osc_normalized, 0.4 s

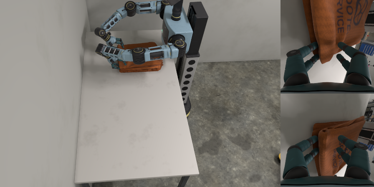R 451 -96 65, -64 0 -77, -77 0 64, 48, tips 19 -30 129, 19 34 131, -19 34 131, -19 -31 129. L 451 94 64, -64 0 -77, -77 1 64, 47, tips 18 34 131, 19 -29 129, -19 -29 129, -19 34 131. Base. Camera 527 1468 1492, -10 -60 -79, -99 13 3

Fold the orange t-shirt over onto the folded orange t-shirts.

[0.019, 0.001, 0.006, 0.000, 0.000, 0.000, 0.04, 0.000, 0.074, 0.002, 0.000, -0.057, -0.009, 0.000, -0.056, -0.009, 0.000, 0.105, 0.003, 0.020, -0.002, 0.008, 0.000, 0.000, 0.000, -0.10, 0.000, 0.000, 0.000, 0.000, 0.046, 0.010, 0.000, 0.054, 0.010, 0.000, 0.000, 0.000, 0.000, 0.000, 0.000]
